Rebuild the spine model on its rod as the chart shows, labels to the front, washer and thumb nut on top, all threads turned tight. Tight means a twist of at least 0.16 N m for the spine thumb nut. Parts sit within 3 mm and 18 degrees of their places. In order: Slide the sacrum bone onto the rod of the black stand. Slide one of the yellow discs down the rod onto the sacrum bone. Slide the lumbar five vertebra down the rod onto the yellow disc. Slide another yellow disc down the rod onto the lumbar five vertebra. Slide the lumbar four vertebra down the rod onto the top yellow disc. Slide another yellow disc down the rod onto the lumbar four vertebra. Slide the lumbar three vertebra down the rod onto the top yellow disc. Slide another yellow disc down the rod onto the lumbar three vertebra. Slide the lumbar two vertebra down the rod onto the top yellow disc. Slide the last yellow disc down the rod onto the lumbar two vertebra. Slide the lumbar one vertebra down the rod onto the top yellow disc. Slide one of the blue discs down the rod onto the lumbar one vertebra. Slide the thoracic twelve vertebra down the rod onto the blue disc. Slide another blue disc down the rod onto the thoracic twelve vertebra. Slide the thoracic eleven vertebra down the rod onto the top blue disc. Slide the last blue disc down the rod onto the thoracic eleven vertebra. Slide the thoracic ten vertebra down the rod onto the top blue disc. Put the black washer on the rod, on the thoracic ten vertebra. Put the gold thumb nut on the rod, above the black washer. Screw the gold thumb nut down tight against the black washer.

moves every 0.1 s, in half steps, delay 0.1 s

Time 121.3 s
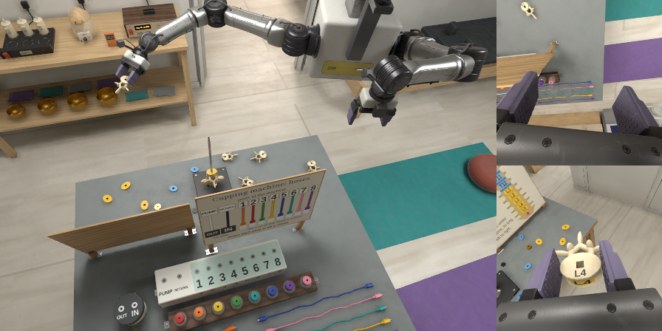C557 R391723494451542424416500554048e480693578 L607679411500600500600500498094e678649449

B563518514
R500500500 B561517513
B557515512
B551513511
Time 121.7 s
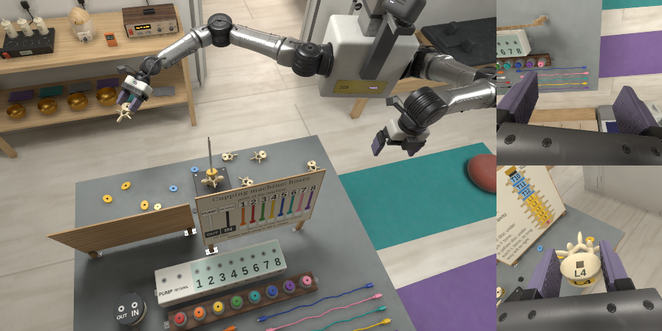C557 R400723457454542422414500551048e487693544 L620679383500600500600500502094e689649424

B543511510
B535508508
B525506505
B514504503
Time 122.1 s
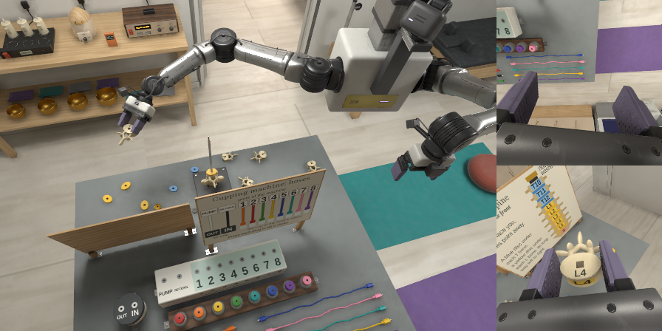C557 R407723433456542421413500549048e491693520 L628679365500600500600500505094e697649406

hold
hold
hold
hold
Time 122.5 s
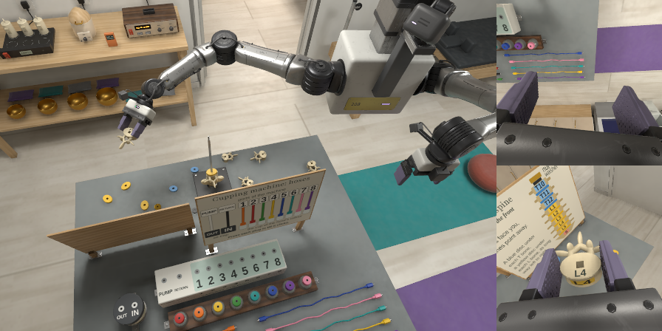C557 R408723430456542421412500548048e492693516 L629679363500600500600500506094e699649403

hold
hold
hold
R500504500 L500504500
R500510500e500510500 L500510500e500510500
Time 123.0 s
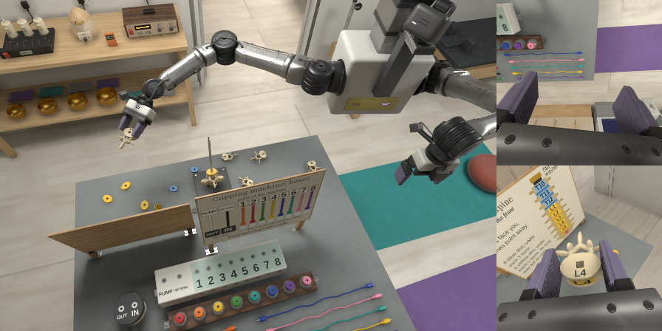C557 R408723430456542421412500548048e492693516 L629679363500600500600500506094e699649403

R500518500e500520500 L500520500e500520500
R500526500e500528500 L500528500e500530500
R500534500e500536500 L500534500e500536500
R500544500e500542500 L500542500e500540500
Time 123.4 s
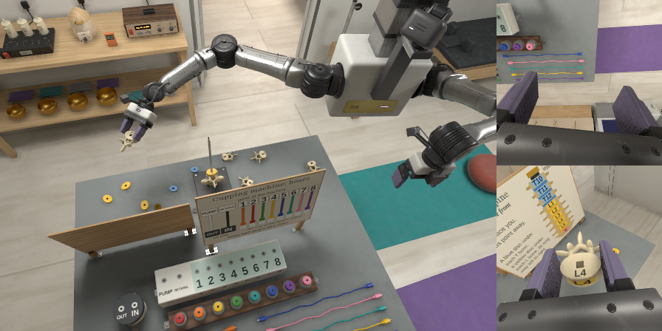C557 R408728430456542421412500548048e492697516 L629685363500600500600500506094e699653403

R500550500e500546500 L500550500e502544498
R500548500e500544500 L500548500e502544498
R500540500e500540500 L500542500e500542500
R500540500e500542500 L500540500e500542500
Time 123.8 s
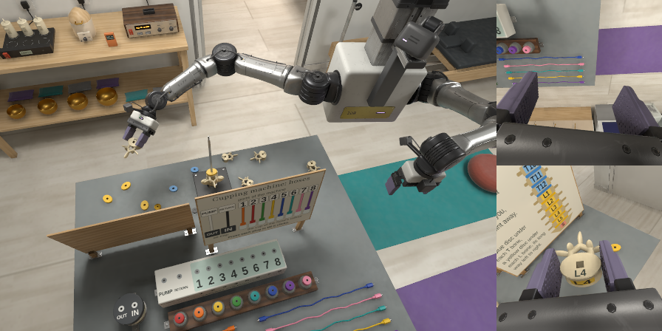C557 R408739430456542421412500548048e492707516 L629695363500600500600500506094e699662402

R500542500e500542500 L500542500e500542500
R500542500e500542500 L500542500e500542500
R500542500e500542500 L500542500e500542500
R500538500e500540500 L500540500e500540500
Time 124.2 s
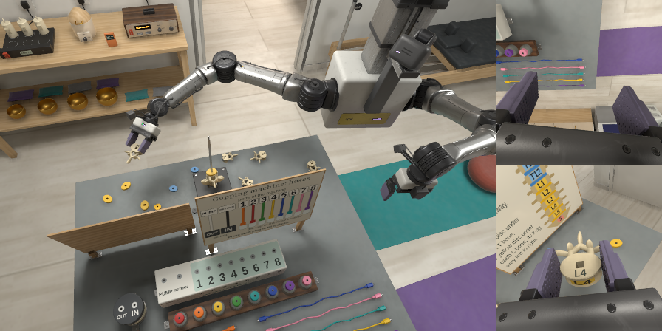C557 R408748430456542421412500548048e492716516 L629704363500600500600500506094e699672402

R500540500e500540500 L500542500e500540500
R500540500e500540500 L500540500e500540500
R500540500e500540500 L500538500e500540500
R500536500e500538500 L500536500e500538500
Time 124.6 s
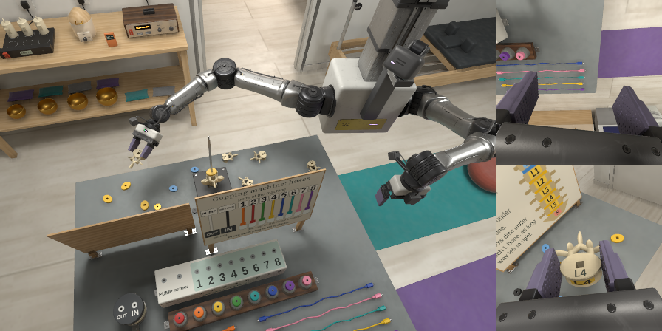C557 R408757430456542421412500548048e492725516 L629713363500600500600500506094e699680402

R500536500e500538500 L500538500e500538500
R500540500e500540500 L500540500e500540500
R500540500e500540500 L500540500e500540500
R500540500e500540500 L500540500e500540500
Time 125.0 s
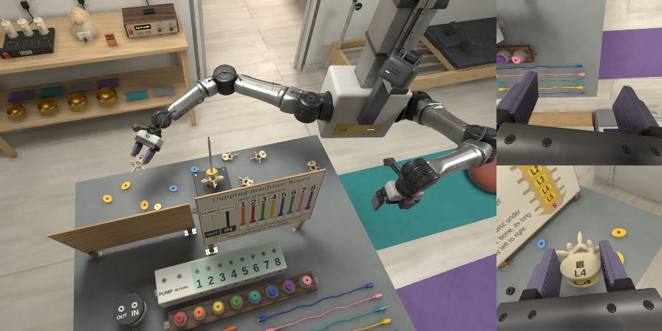C557 R408766430456542421412500548048e492734516 L629722363500600500600500506094e699689402

R498538500e500538500 L500538500e500538500
R498538500e500538500 L500538500e500538500
R500536500e500538500 L500536500e498538500
R502540500e500540502 L500540500e500540500
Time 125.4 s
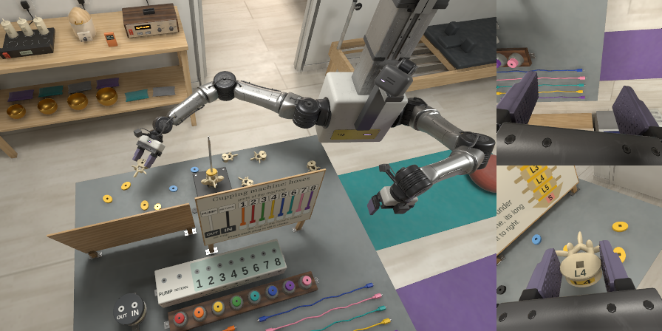C557 R408774430456542421412500548048e492742516 L629730363500600500600500506094e699698402

R500538500e500540502 L500538500e500540500
R500540500e500540500 L500540500e500540500
R500542500e500540500 L500542500e500540500
R500540500e500540500 L500540500e500540500
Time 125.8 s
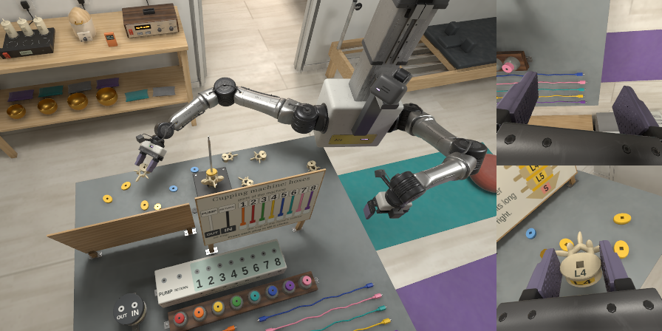C557 R408783430456542421412500548048e492751516 L629739363500600500600500506094e699706402

R500536500e500538500 L500536500e498538500
R500532500e500536500 L500534500e498538502
R500526500e500532502 L500528500e496534503
R500518500 L500518500e498522502
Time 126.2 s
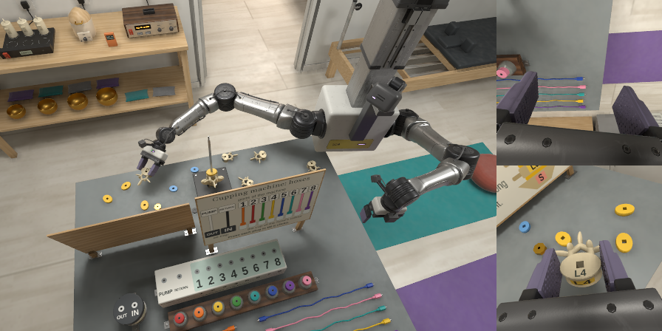C557 R408791430456542420412500548048e492759516 L629747363500600500600500506094e699715402

R500510500 L498508500e498510500
hold
hold
R498502500
R489502493
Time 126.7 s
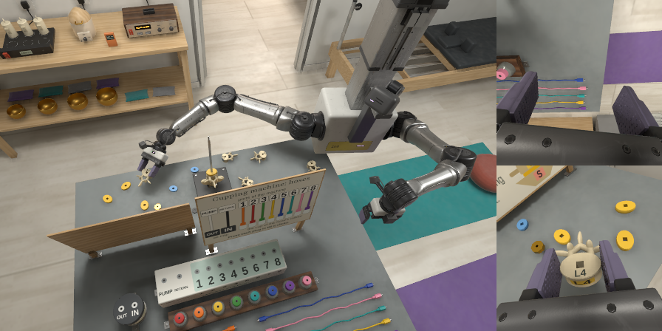C557 R408792430456542420412500548048e492762516 L629748363500600500600500506094e699718403

R480500487
R479502483494504503500
R482506484489510506500
R486512486483516508500
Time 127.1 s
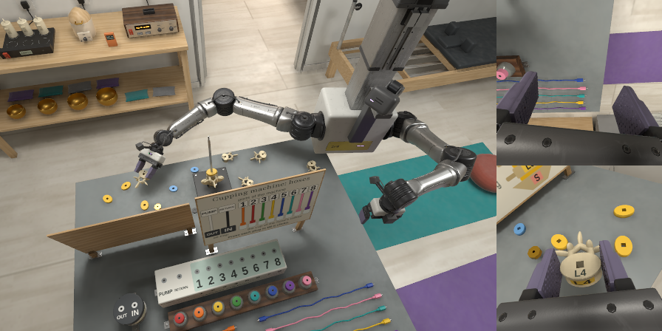C557 R404793428455540420413501549048e491764512 L629749363500600500600500506094e699718403

R486514484479520509500
R481514478479524509500
R474514469481528511500
R464516460487538510500
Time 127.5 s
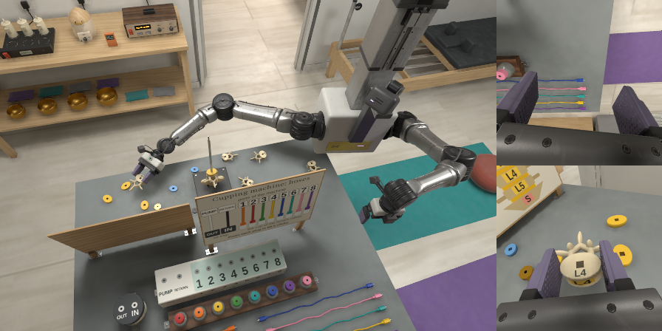C557 R401795424442526423421503561048e490771510 L629749363500600500600500506094e699718403

R459518453491546507500
R459520453498546502500e476444400
R464522458504546497500e484466395 Le502498502
R469524468509542495500
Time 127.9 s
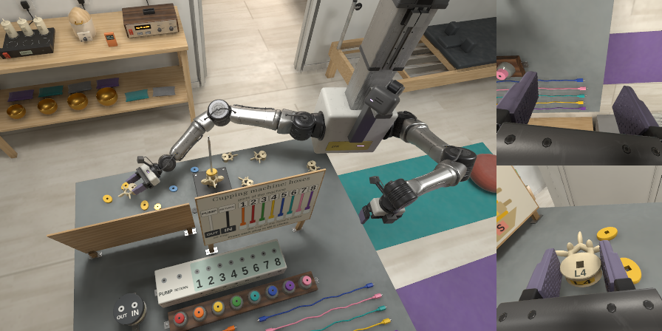C557 R392799414420517443443505582048e486764494 L629749363500600500600500506094e699718403

R476524473511534494500
R481516482507524495500
R488512487506514497500 L500500500
R493506495
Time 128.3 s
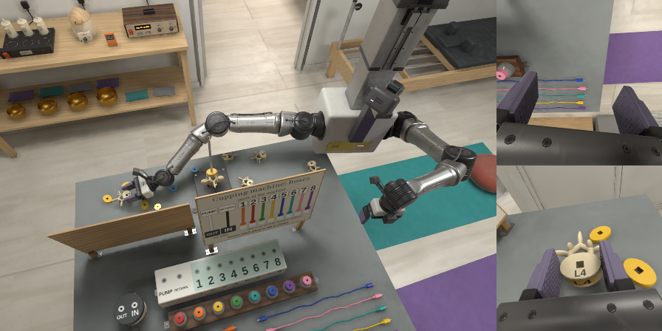C557 R387803408409523466465501594048e485764477 L629749363500600500600500506094e699718403

R498502498500502500500
hold
hold
hold
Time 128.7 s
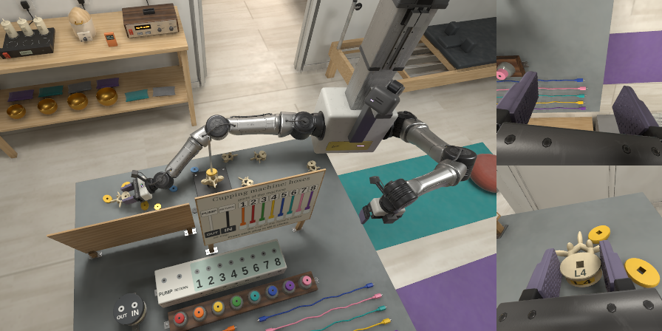C557 R386804408408524469468500595048e485764474 L629749363500600500600500506094e699718403

hold
hold
R498500502
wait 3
R493498505503500494500
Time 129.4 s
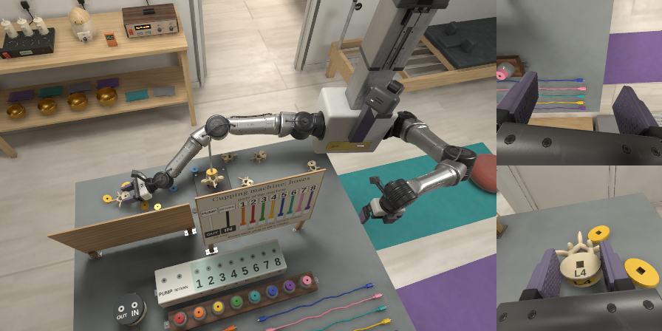C557 R386804408408524469468500595048e485764474 L629749363500600500600500506094e699718403

R483496510506500487500
R476494513505500481500
R472494514507502479500
R472494514507500479500
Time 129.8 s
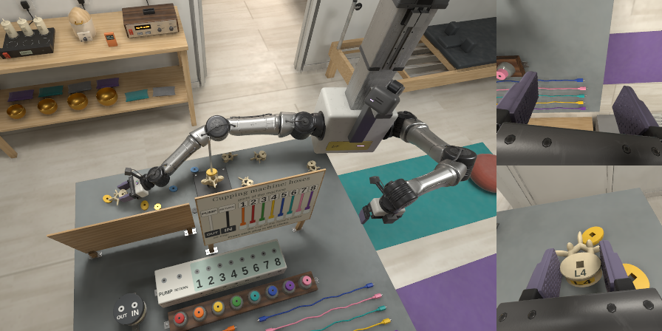C557 R381803411411535470469500595048e485764473 L629749363500600500600500506094e699718403

R473496512507500479500
R479498511506500483500
R487504506
R494508503501500496500
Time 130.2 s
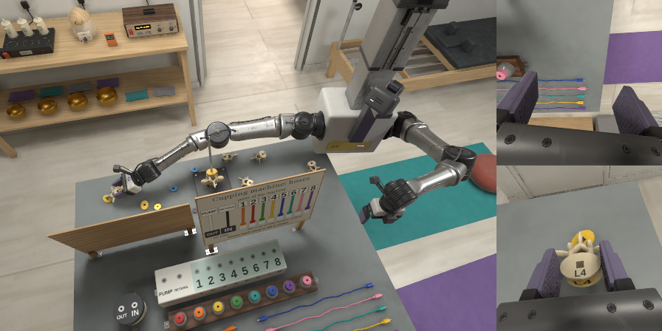C557 R376802413417548472469500595048e486766465 L629749363500600500600500506094e699718403

R498512500
R502510500
R504508501
R510506503
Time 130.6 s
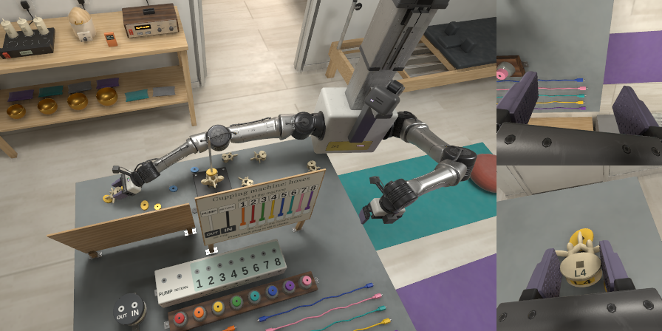C557 R376804413417548472469500595048e486768462 L629749363500600500600500506094e699718403

R517506504
R527504504501500496500
R537502507503500494500
R544502508503500492500
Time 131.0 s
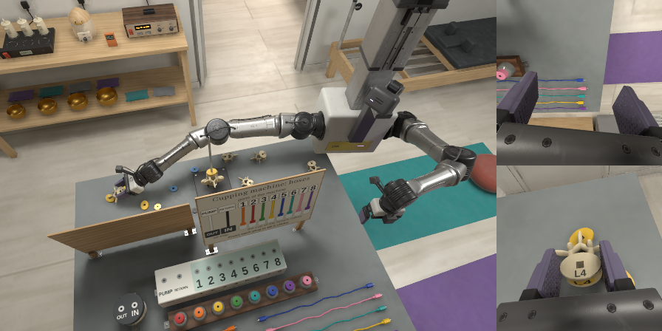C557 R380805414417549473469500595048e485765469 L629749363500600500600500506094e699718403

R547500508503500490500
R550500509503500490500
R550500509503498490500
R548500512503498492500e503488548
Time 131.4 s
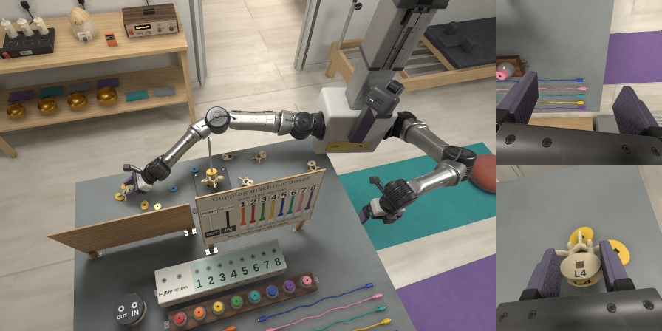C557 R390804416420554474469500595048e485760481 L629749363500600500600500506094e699718403

R549502518503500494500e505490550
R550502525e505488552
R550502529501500496500
R549502532
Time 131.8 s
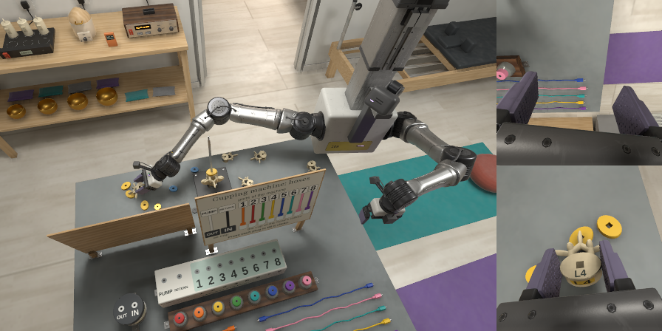C557 R400804420422557474468500595048e486757492 L629749363500600500600500506094e699718403

R549504534
R549504534
R549504534e515492550
R549504534
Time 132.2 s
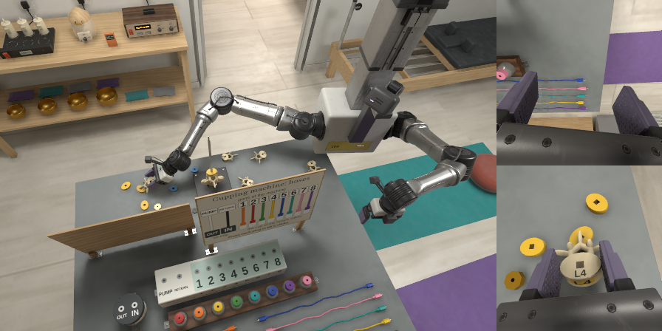C557 R411804427422557474468500595048e488754504 L629749363500600500600500506094e699718403

R549502534
R549502534
R549504534
R549504532e520498546
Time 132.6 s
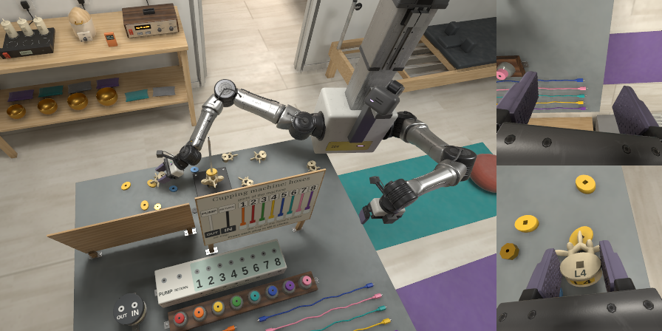C557 R422804434422557474468500595048e492752514 L629749363500600500600500506094e699718403

R549502532
R540500527
R525498519
R513492508500500500500
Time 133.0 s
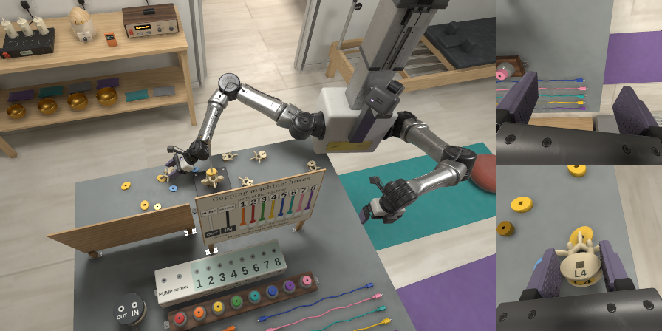C557 R431804441422558474468500595048e496750523 L629749363500600500600500506094e699718403

R506484501
R506486497499500506500
R513494492496500513500
R523504489493500519500
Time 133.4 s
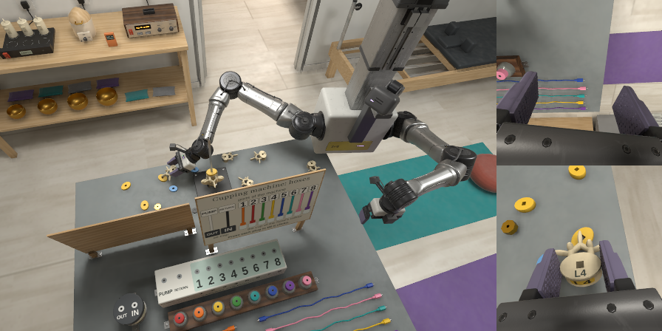C557 R433801441421555474468499595048e498749525 L629749363500600500600500506094e699718403

R529510488491500525500e499542506
R530510486490500530500e499548506
R530510484490500530500
R526510484491500525500
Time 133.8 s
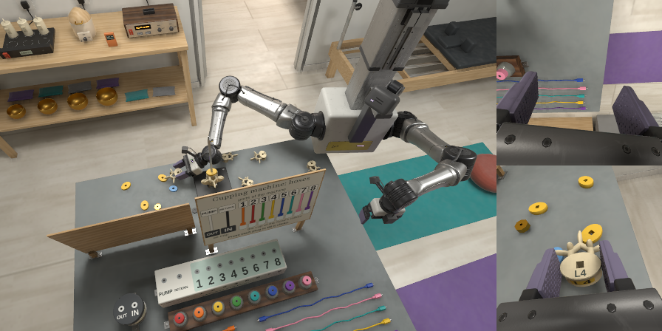C557 R439803438412537471469500595048e498757526 L629749363500600500600500506094e699718403

R518506487495500519500
R511504492495500511500
hold
hold
